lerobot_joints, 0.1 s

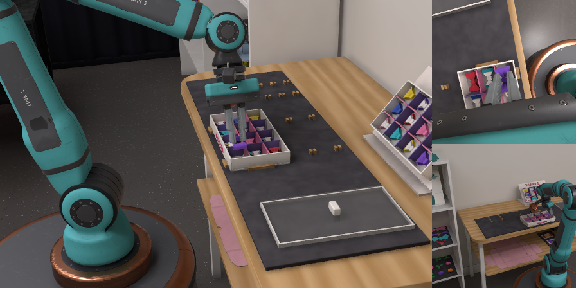R joints -10 -22 134 -23 64 -94, 434 -12 75, 15 -33 -93, -91 -41 0, 12. Camera 676 -1183 658, -22 87 -45, 97 22 -5
{"j1.pos": -10.4, "j2.pos": -22.1, "j3.pos": 134.2, "j4.pos": -23.3, "j5.pos": 64.3, "j6.pos": -94.2, "grip.pos": 11}

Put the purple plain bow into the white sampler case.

{"j1.pos": -10.1, "j2.pos": -21.8, "j3.pos": 134.6, "j4.pos": -23.8, "j5.pos": 63.6, "j6.pos": -93.8, "grip.pos": 9}
